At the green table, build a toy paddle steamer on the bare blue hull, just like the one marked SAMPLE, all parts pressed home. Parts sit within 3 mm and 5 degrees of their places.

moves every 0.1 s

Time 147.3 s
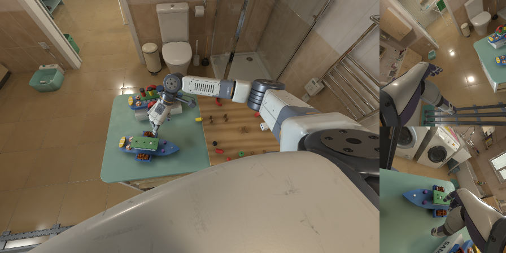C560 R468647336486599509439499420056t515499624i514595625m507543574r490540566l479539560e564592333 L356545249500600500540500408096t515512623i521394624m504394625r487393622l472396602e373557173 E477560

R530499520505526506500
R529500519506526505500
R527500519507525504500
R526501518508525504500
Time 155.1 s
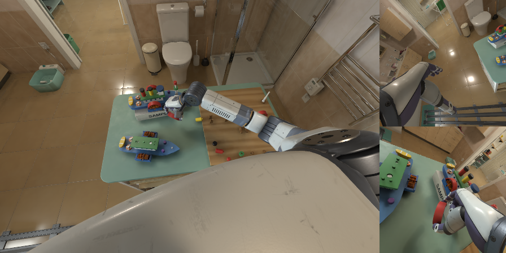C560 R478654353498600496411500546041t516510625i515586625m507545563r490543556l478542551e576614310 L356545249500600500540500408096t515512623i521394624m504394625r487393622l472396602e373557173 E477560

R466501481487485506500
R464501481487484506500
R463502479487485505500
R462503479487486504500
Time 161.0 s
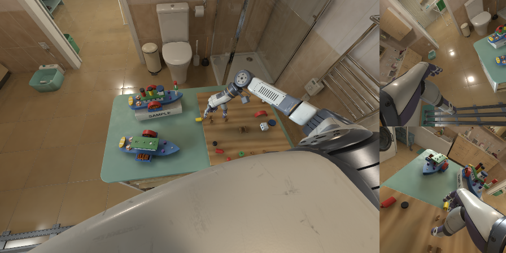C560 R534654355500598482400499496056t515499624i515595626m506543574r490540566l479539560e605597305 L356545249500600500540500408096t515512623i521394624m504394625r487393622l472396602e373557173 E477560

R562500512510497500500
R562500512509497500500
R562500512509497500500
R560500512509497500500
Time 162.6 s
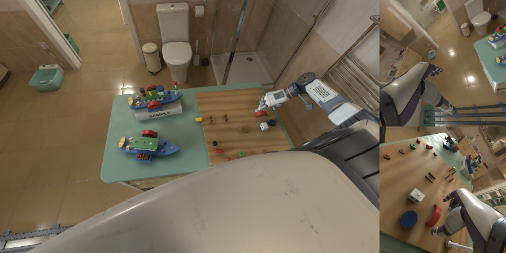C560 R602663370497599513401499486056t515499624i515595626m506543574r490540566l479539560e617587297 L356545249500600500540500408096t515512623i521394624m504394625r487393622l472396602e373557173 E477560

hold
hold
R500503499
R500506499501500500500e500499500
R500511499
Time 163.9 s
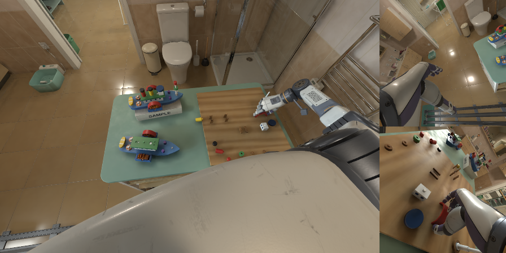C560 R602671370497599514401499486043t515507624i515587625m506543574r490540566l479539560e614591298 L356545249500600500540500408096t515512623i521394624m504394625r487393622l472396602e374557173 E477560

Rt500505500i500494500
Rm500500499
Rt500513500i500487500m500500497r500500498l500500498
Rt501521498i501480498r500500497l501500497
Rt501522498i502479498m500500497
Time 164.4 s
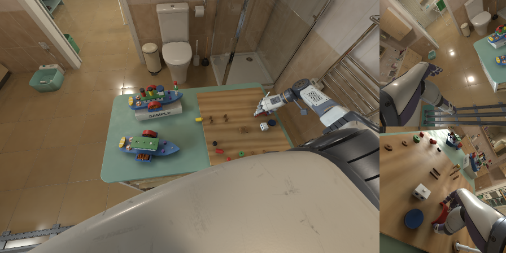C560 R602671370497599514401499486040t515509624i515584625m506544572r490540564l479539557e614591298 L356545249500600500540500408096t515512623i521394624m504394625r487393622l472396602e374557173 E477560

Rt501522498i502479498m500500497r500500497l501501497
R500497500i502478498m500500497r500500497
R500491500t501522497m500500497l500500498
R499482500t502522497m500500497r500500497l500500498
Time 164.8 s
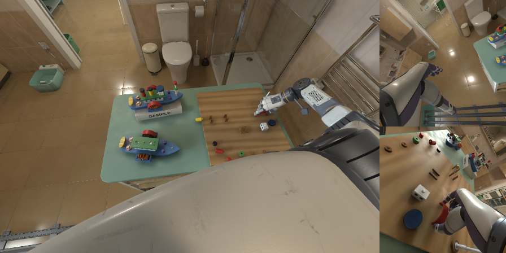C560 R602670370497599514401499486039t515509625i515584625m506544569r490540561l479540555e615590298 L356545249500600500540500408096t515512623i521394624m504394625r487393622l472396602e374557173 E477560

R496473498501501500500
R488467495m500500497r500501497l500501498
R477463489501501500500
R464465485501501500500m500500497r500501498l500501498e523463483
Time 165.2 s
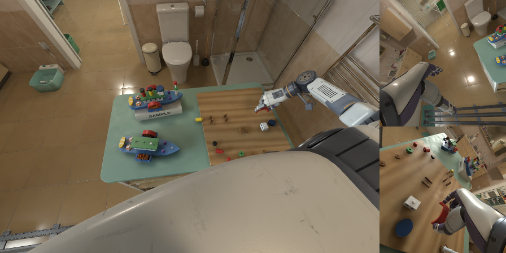C560 R596656367498599515401500488039t515510624i515584626m506544565r490541558l479541553e622582293 L356545249500600500540500408096t515512623i521394624m504394625r487393622l472396602e373557173 E477560

R454471480501502500500
R447479478501502501500
R444485477502502501500t501521497i502478497m500501499r499501499l500501499
R444491477502502501500e505489493
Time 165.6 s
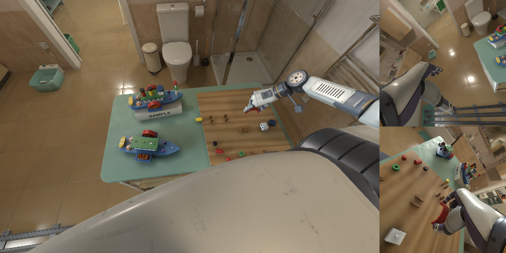C560 R579649360499599517401500490039t515510624i515584626m506544563r490541557l478541551e628570288 L356545249500600500540500408096t515512623i521394624m504394625r487393622l472396602e374557173 E477560

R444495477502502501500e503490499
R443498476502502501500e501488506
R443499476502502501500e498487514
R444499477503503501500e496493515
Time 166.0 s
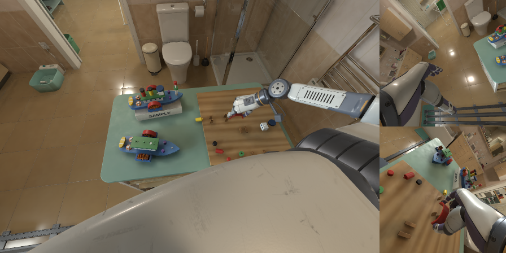C560 R557648351499598520400500493040t515510624i515584625m506545563r490542556l478542551e628565290 L356545249500600500540500408096t515512623i521394624m504394625r487393622l472396602e373557173 E477560

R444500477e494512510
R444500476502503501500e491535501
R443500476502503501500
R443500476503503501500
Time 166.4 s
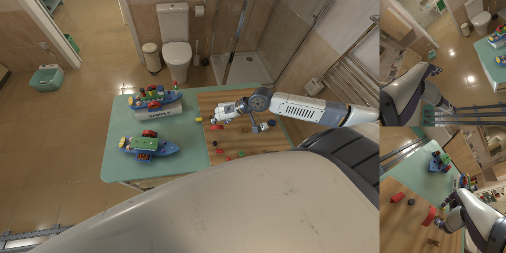C560 R532648340499597523400500497015t516526623i517566623m506545563r490542556l478542551e625576292 L356545249500600500540500408096t515512623i521394624m504394625r487393622l472396602e373557173 E477560

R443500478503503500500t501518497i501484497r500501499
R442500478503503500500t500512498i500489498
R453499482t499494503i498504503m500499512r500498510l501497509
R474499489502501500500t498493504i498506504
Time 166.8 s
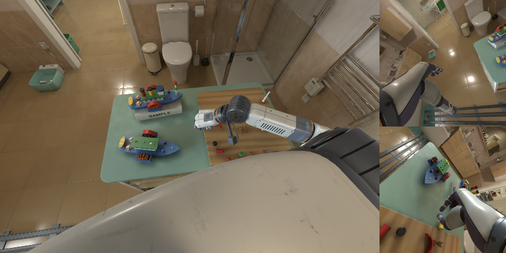C560 R513647332500597526400500500004t516533623i516560624m506543568r490541561l479540555e613598290 L356545249500600500540500408096t515512623i521394624m504394625r487393622l472396602e374557173 E477560

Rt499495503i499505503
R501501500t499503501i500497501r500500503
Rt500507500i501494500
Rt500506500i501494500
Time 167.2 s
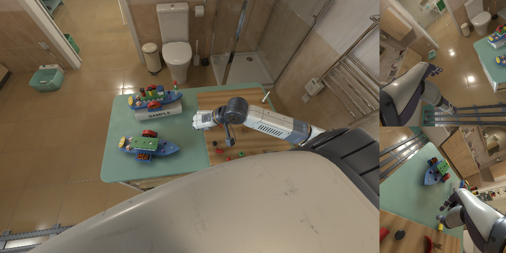C560 R512647332500596527400500500003t515534625i516559626m506544575r490540566l479539560e611601290 L356545249500600500540500408096t515512623i521394624m504394625r487393622l472396602e373557173 E477560

Rt500506500i500494500
Rt500496500i499501500
Rt500482500i499518500
Rt500470500i499528500
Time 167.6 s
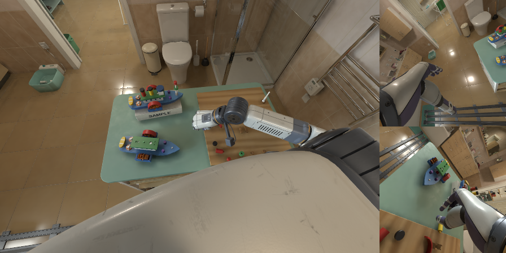C560 R512647332500596527400500500006t515531625i516560626m506544575r490540566l479539560e611600290 L356545249500600500540500408096t515512623i521394624m504394625r487393622l472396602e374557173 E477560

Rt500467499i499535499
R500500500t500477499i500524499
hold
hold
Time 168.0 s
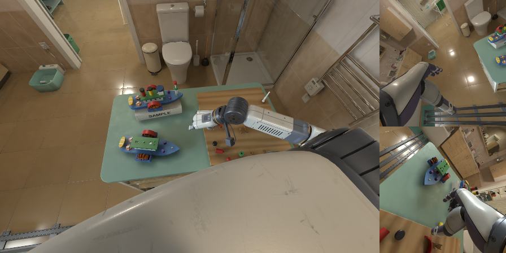C560 R512648332500596527400500500056t515499624i515595625m506544575r490540566l479539560e611600290 L356545249500600500540500408096t515512623i521394624m504394625r487393622l472396602e373557173 E477560

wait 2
R500498500
R500495500
R500491500
R500489500
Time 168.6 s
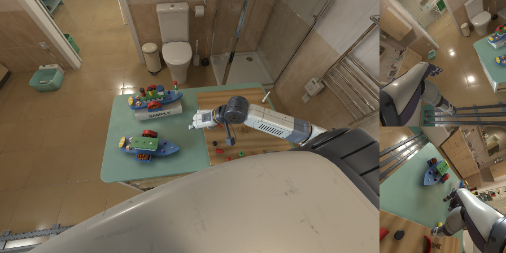C560 R512646332500596527400500500056t515498624i515595625m506544575r490540566l479539560e611600290 L356545249500600500540500408096t515512623i521394624m504394625r487393622l472396602e373557173 E477560

R500488500
R500488500
R500491500
hold
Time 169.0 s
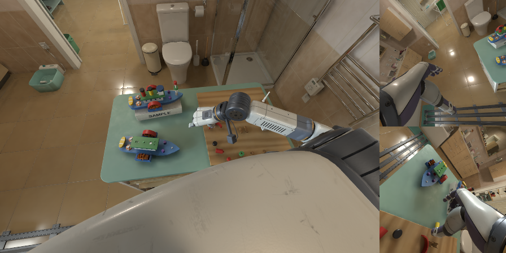C560 R512641332500596527400500500056t515498624i515595625m506544575r490540566l479539560e612598292 L356545249500600500540500408096t515512623i521394624m504394625r487393622l472396602e373557173 E477560

hold
hold
R501495501
R503490502499500500500
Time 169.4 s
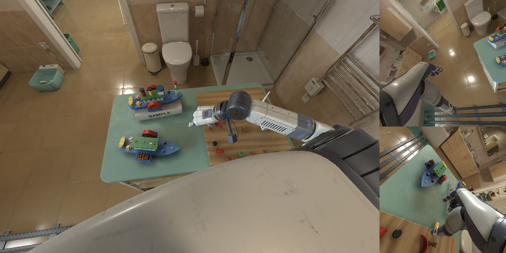C560 R512640332500596527400500500056t515498624i515595625m506544575r490540566l479539560e612598292 L356545249500600500540500408096t515512623i521394624m504394625r487393622l472396602e373557173 E477560

R510487508498499500500
R518489514497498500500
R527492521495497500500
R533498525493497500500
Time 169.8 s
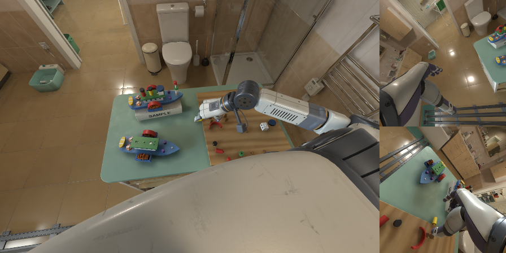C560 R520636338499598522400500497056t515498624i515595625m506544575r490540566l479539560e617589295 L356545249500600500540500408096t515512623i521394624m504394625r487393622l472396602e373557173 E477560

R536509529491497499500e510478504
R535522528490496499500e502494502
R526533522490495500500
R517539514491496500500
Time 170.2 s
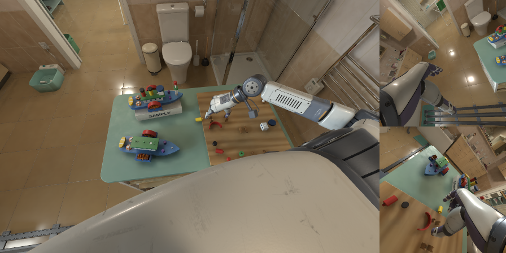C560 R531645347499600509400500492056t515498624i515595625m506544575r490540566l479539560e618585296 L356545249500600500540500408096t515512623i521394624m504394625r487393622l472396602e373557173 E477560

R509539508492497499500
R505535504494498499500
R502529502496498499500
R501524501498498499500
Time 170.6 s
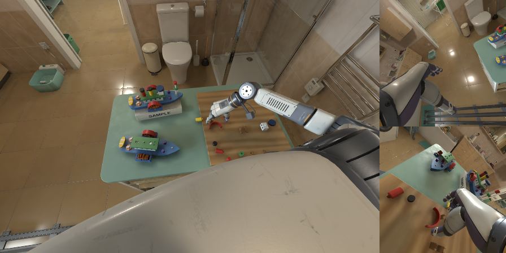C560 R534658349500600501401500489056t515498624i515595625m506544575r490540566l479539560e613593297 L356545249500600500540500408096t515512623i521394624m504394625r487393622l472396602e373557173 E477560

R501517501499499499500
R500512500
R500506500
R500502500500500500500
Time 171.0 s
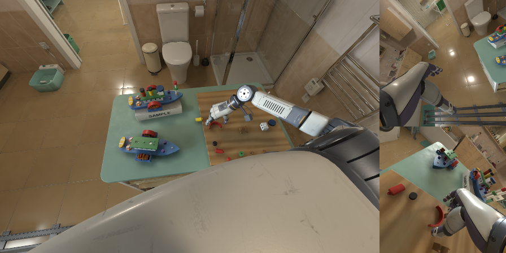C560 R534662349500600501401501488056t515498624i515595625m506544575r490540566l479539560e611596297 L356545249500600500540500408096t515512623i521394624m504394625r487393622l472396602e373557173 E477560

R500500500
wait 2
R500503500
R500507500
R500512500
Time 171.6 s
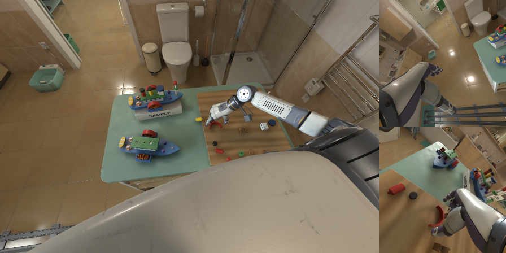C560 R534663349500600501401500488056t515498624i515595625m506544575r490540566l479539560e611597297 L356545249500600500540500408096t515512623i521394624m504394625r487393622l472396602e373557173 E477560

R500515500
R500515501
R500514500t500507500i500495500
R500511500
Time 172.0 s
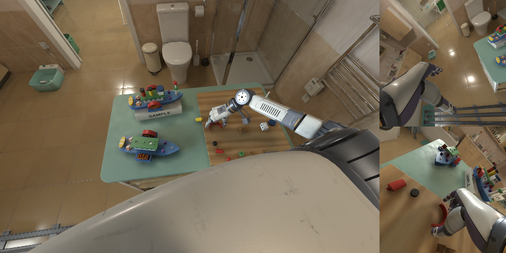C560 R534669349500600500401500488055t515499624i515594625m506544575r490540566l479539560e609600296 L356545249500600500540500408096t515512623i521394624m504394625r487393622l472396602e373557173 E477560

R500508500i500495500
R500504500t500506500i500495500
R500502500t500506500i500495500
Rt500506500i500495500
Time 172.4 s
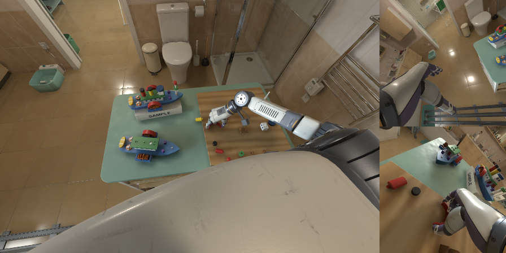C560 R534671349500600501401501488044t515507624i515588625m506544575r490540566l479539560e608601296 L356545249500600500540500408096t515512623i521394624m504394625r487393622l472396602e373557173 E477560

Rm500500499
Rt501512500i501488500m500500497r500501498l500500498
Rt501519499i501480499r500500497
Rt501521498i501479498m500500497l501500497
Rt501522498i501478498m500500497r500500497l501501497
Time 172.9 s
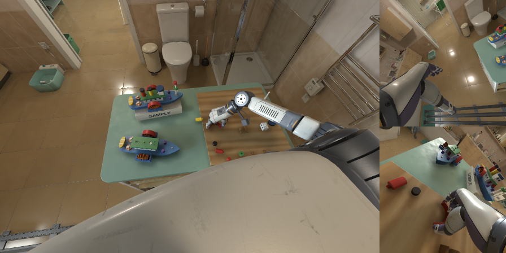C560 R534671349500600501401501488042t515509624i515586625m506544571r490540563l479539557e608601296 L356545249500600500540500408096t515512623i521394624m504394625r487393622l472396602e373557173 E477560

Rm500500497r500500497
R500497500m500500497l501500498
R500491500500501500500m500500497r500500497l500500498
R501483499500504500500
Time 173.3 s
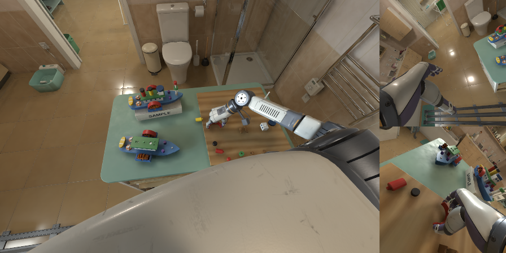C560 R534670349500600500401501488042t514509624i514586625m506544568r490540561l479540555e609600296 L356545249500600500540500408096t515512623i521394624m504394625r487393622l472396602e373557173 E477560

R502477498500508500500m500500497r500501497l500500498
R503472498500512500500
R504469499500515500500m500500497r500501498l500501498
R505473507500518501500
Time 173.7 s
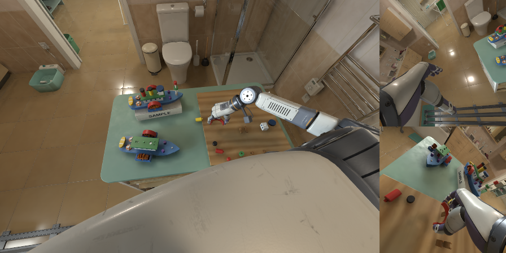C560 R535660348501600501400501503042t514509624i514586625m506544565r490541558l479540553e614593294 L356545249500600500540500408096t515512623i521394624m504394625r487393622l472396602e373557173 E477560

R504483518500519501500
R502493528500520500500m500501499r500501499l500501499
R500498531500520500500
R499500531500521500500
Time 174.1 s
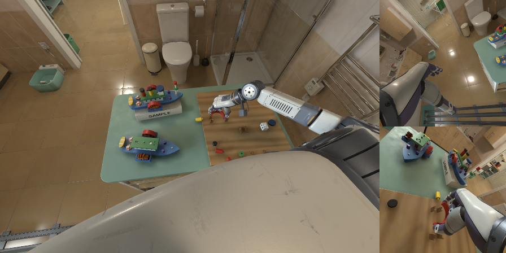C560 R536655357500600500404500529042t514509624i514586625m506545563r490542557l478541551e615592295 L356545249500600500540500408096t515512623i521394624m504394625r487393622l472396602e373557173 E477560

R499502529500521500500r499501499
R499502529500521500500
R498502529500521500500
R498503530500520500500
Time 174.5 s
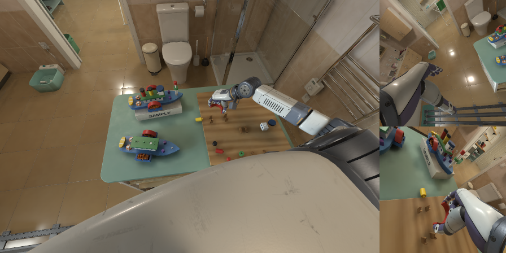C560 R535656370500600499418500557042t514509624i514586625m506545563r489543556l478542551e610597297 L356545249500600500540500408096t515512623i521394624m504394625r487393622l472396602e373557173 E477560

R498504530501519499500
R498506528501517499500
R499507526500515500500
R499510523500513500500
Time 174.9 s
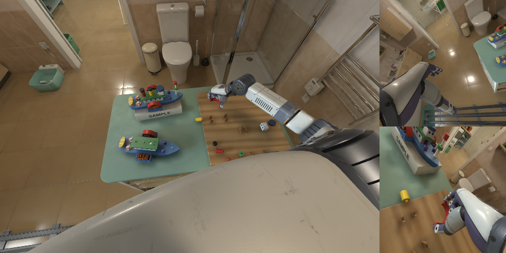C560 R534658379500600499431501572042t514509624i514586625m506545563r489543556l478542551e603603300 L356545249500600500540500408096t515512623i521394624m504394625r487393622l472396602e374557173 E477560

R499513518500510500500
R499515512501507499500
R500513507501505500500
R500509502
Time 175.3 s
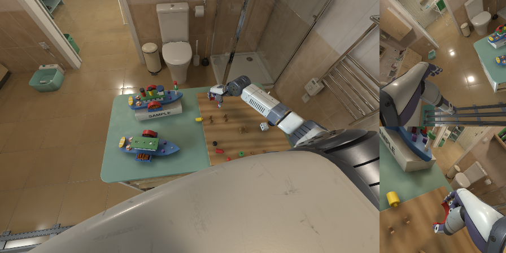C560 R534664385500600499440500580042t514509624i514586625m506545563r489543556l478542551e598607301 L356545249500600500540500408096t515512623i521394624m504394625r487393622l472396602e374557173 E477560

R500504500
hold
hold
hold
R500504500500499499500
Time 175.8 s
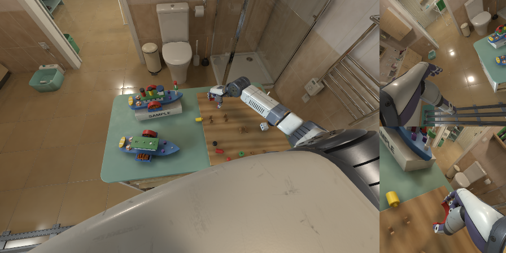C560 R534664385500600500440500580042t514509624i514586625m506545563r489543556l478542551e598607300 L356545249500600500540500408096t515512623i521394624m504394625r487393622l472396602e373557173 E477560

R500507500
R499510500499499499500
R499510500
R499510500
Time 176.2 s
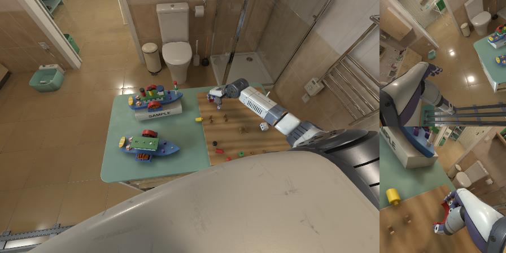C560 R534668385501600499439502579042t514509624i514586625m506545563r489543556l478542551e596608301 L356545249500600500540500408096t515512623i521394624m504394625r487393622l472396602e373557173 E477560

R500510500500499500500
R500508500
R500506500
R500504500
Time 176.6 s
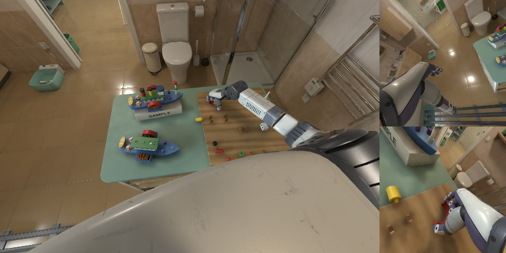C560 R534671385501600499438502579042t514509624i514586625m506545563r489543556l478542551e595609301 L356545249500600500540500408096t515512623i521394624m504394625r487393622l472396602e373557173 E477560

hold
R500501500
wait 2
Rt500511500i501489500
Rt500499500i500499500
Rt500498500i500502500
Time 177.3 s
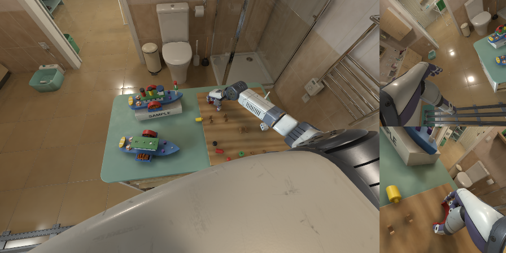C560 R534671385501600499438501579044t514507624i514587625m506545563r489543556l478542551e595609301 L356545249500600500540500408096t515512623i521394624m504394625r487393622l472396602e373557173 E477560

Rt500496500i500504500
Rt500492500i500508500m500499503r500499502l500499501
Rt501492500i501508500m500500506r501497503l501497503
Rt501495500i501504500m500500506r500498506l501498505
Rm500500506r500499504l501499503
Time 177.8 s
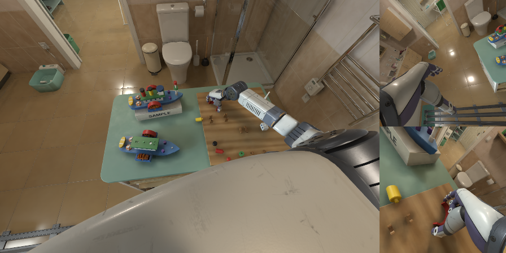C560 R534671385501600499438502579056t515499624i515595625m506544568r490540559l478539554e595609301 L356545249500600500540500408096t515512623i521394624m504394625r487393622l472396602e373557173 E477560

R500497500m500499505r500500503l500500502
R500491500m500499504r500500502l500500502
R501483500499500501500m500500503r500500502
R501478500498500502500r500500502
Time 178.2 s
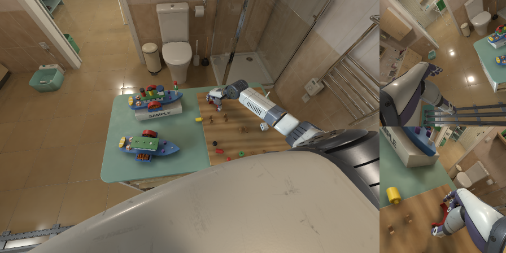C560 R534668385501600499438502579056t515499624i515594625m506543573r490540563l478539557e596608301 L356545249500600500540500408096t515512623i521394624m504394625r487393622l472396602e373557173 E477560

R501479501496501506500i500501500m500500501r500500502l501500502
R501486502492501511500r500500502
R503491503489501515500r500500502
R503494503488500517500l500500501
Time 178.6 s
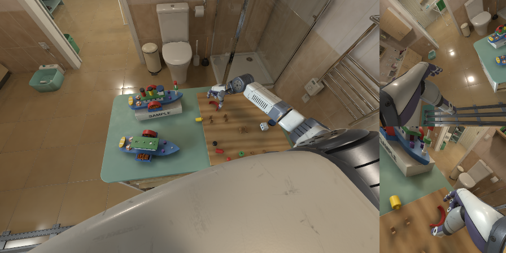C560 R534662385492599492439501579056t515499624i515595625m506544574r490540565l479539559e598606303 L356545249500600500540500408096t515512623i521394624m504394625r487393622l472396602e373557173 E477560

R504495503488501517500
R503497502488501516500
R503499502489501515500
R503502502491500514500
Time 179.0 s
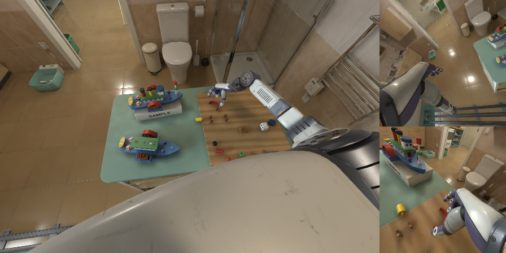C560 R534661385470592476439501580056t515499624i515595625m506544574r490540566l479539559e596606304 L356545249500600500540500408096t515512623i521394624m504394625r487393622l472396602e373557173 E477560

R502504502492500511500
R501505501493501509500
R501505501495501507500
R501505500497500505500
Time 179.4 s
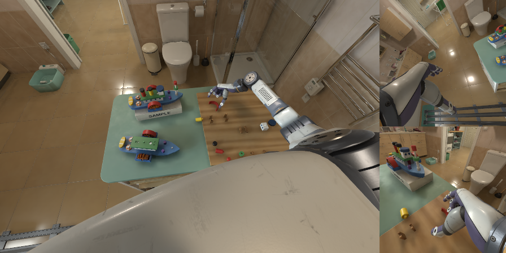C560 R534662385456583467440500580056t515499624i515595625m506544574r490540566l479539559e592608306 L356545249500600500540500408096t515512623i521394624m504394625r487393622l472396602e373557173 E477560

R501504500
hold
hold
hold
R500503500
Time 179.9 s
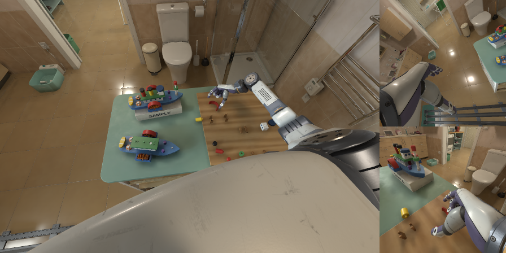C560 R535663385454582466440500580056t515499624i515595625m506544574r490540566l479539559e591609306 L356545249500600500540500408096t515512623i521394624m504394625r487393622l472396602e373557173 E477560

R500507500499500500500
R500512500499500501500
R500515500
R500516500
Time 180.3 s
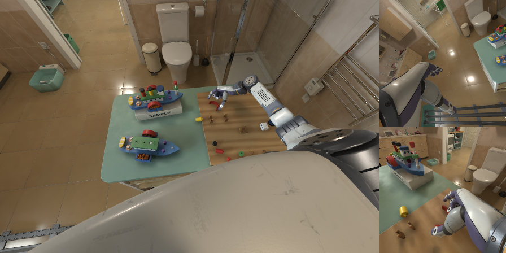C560 R535667385454581465440500580056t515499624i515595625m506544574r490540566l479539559e588610307 L356545249500600500540500408096t515512623i521394624m504394625r487393622l472396602e373557173 E477560

R500514500t500505500i500495500
R500512500
R500509500i500495500
Rt500504500i500495500
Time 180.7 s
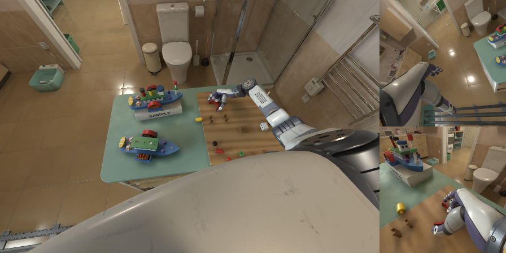C560 R535671385454581465440500580049t515503625i515591625m506544574r490540566l479539559e586611307 L356545249500600500540500408096t515512623i521394624m504394625r487393622l472396602e373557173 E477560

Rt500504500i500495500
Rt500504500i500495500
Rt500504500i500495500
hold
